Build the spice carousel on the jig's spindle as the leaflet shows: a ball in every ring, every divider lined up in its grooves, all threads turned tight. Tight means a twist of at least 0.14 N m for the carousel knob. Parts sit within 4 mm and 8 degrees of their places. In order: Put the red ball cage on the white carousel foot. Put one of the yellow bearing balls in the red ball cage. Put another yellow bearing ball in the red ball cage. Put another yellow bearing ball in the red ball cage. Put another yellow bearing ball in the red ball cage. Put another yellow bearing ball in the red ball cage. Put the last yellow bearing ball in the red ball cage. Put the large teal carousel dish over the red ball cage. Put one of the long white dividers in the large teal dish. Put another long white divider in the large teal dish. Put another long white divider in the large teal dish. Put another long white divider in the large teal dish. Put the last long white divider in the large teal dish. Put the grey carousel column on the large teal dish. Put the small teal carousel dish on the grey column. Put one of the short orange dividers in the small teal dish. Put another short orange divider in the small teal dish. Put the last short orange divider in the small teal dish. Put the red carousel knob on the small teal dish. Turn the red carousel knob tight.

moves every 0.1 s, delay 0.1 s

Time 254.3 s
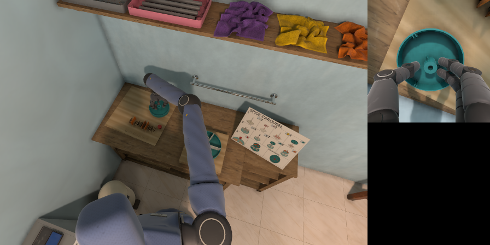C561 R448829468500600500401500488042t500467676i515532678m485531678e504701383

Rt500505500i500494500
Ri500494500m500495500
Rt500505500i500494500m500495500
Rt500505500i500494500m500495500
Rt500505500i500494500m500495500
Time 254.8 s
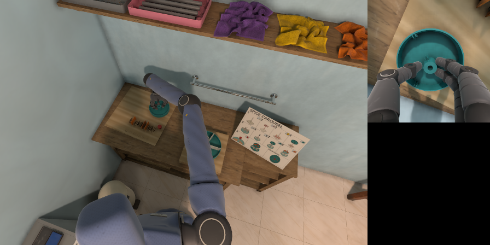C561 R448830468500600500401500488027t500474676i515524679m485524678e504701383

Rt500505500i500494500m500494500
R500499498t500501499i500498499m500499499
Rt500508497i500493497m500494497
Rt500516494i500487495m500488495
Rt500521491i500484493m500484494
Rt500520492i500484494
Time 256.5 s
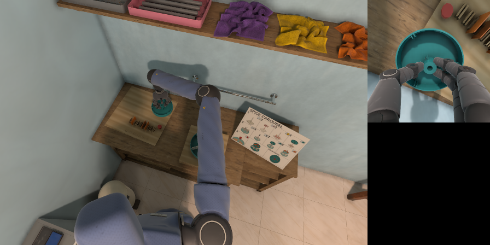C561 R459809454500600501401501483020t500478676i515520678m485521678e535679383

R535471461499494500500
R535471462498493500500
R536470463498492500500e546477485
R537469464499492499500
R536469465499492499500
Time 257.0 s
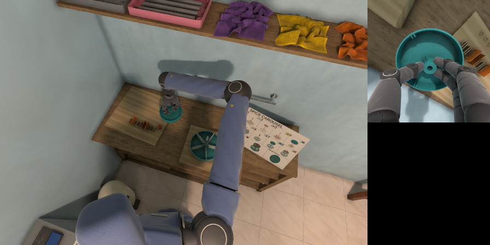C561 R478794434500600501404500471020t500478676i515520678m485521678e563664374

R537468465498492499500
R537469465498491500500
R537470465499491500500e542481475
R537471465499491499500
R537471464499491499500
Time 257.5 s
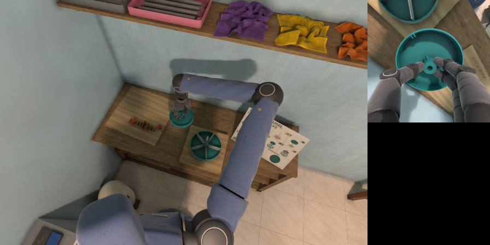C561 R498778416500600502410500456020t500478676i515520678m485521678e588653360

R538474463499491499500
R539477462498492499500e541492468
R540481461498492499500e541495466
R539485459499491499500e542499464
R538490459499492499500e541503463
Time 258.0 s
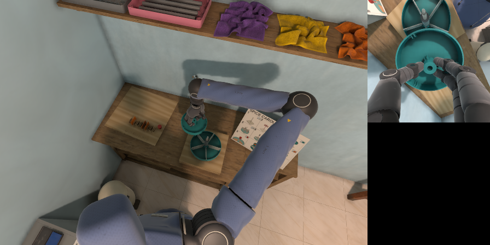C561 R519766396500600501418501443020t500478676i515520678m485521678e611649341

R536493461499493499500e538507464
R530498466499494499500e532510469
R523500473499495499500e526509475
R515503483499496499500
R507505491
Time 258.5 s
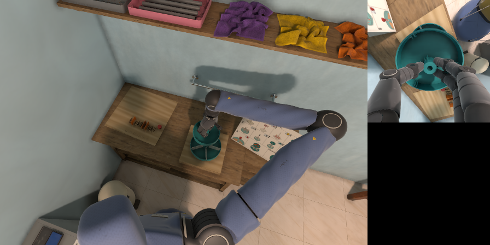C561 R536765379500600501426501433020t500478676i515520678m485521678e626653326

R502505496
R500501498499500500500
hold
hold
hold
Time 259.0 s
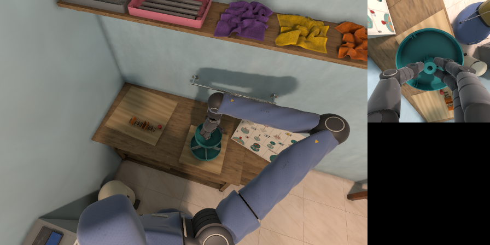C561 R537767377500600500426500432020t500478676i515520678m485521678e627654326

hold
hold
hold
R498498499
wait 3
R499500499
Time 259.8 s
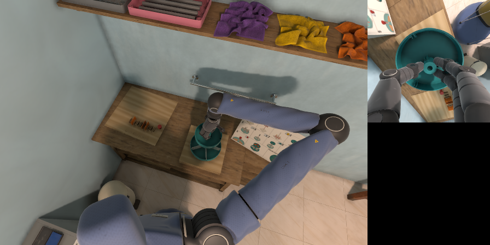C561 R537767377500600500426500433020t500478676i515520678m485521678e627654326

R499502499500501501500
R500503499500501502500
R500503499501501502500
R500503499501501502500
R499502499
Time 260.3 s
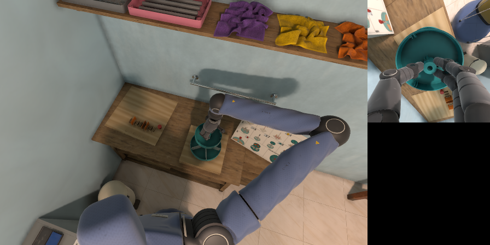C561 R537769377497600501425499434020t500478676i515520678m485521678e629657325

R499501499
R499501499
R499502499
R499503499
R499504499
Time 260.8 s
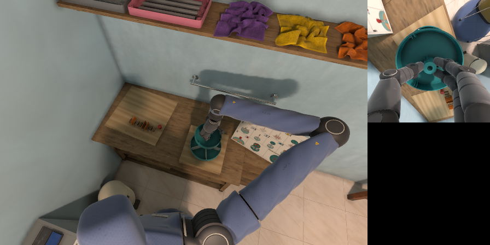C561 R537771378497600501425498434020t500478676i515520678m485521678e629658325

R499504498
R499504498
R499504499
R499504499
R499503499
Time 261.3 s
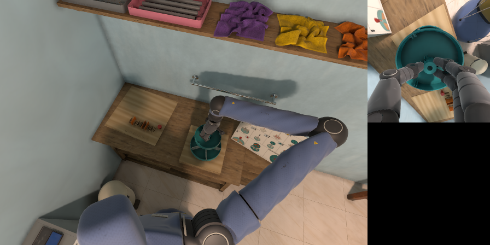C561 R537775377497600501425498434020t500478676i515520678m485521678e629659326

hold
hold
hold
R499506498e500502500
R499513498
R499514499
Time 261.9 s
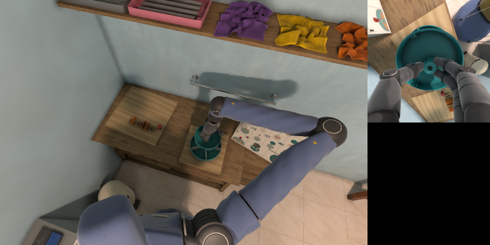C561 R537778377497600501425498434020t500478676i515520678m485521678e628660327

R499511499
R499506498
R499500498
hold
hold
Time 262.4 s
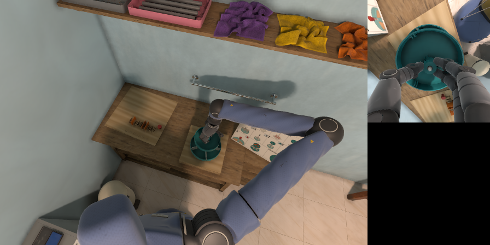C561 R537782377497600501425498434020t500478676i515520678m485521678e628662327

hold
R499500499
R499502499
R499502499
R499502499
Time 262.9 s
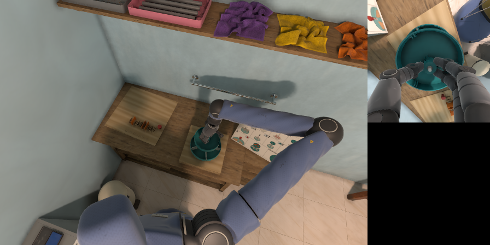C561 R537783377497600501425498434020t500478676i515520678m485521678e628663328

R499502499
R499498499
hold
hold
Ri500485495m500484494
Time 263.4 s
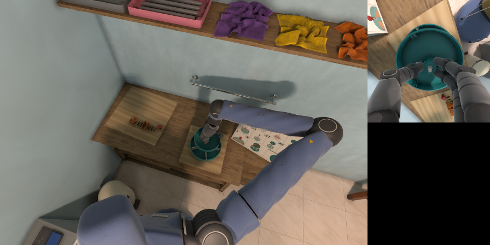C561 R537784378497600501425498434020t500478676i515520678m485521678e628663328

hold
hold
Ri500486495
R499499498t500509497i500493498m500492498
Rt500499500i500501500m500500501
